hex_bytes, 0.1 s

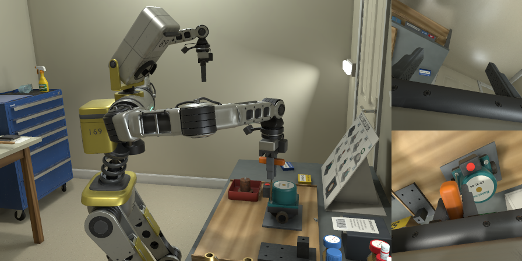R 219 441 1109, 0 100 0, 45 0 89, 17. L 28 211 1773, 0 100 0, 0 0 100, 110. Base. Camera 615, -1 25 97, 100 4 0

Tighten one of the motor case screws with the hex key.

80A8058327FA7FD6DBFFE800800800800800800000800800800
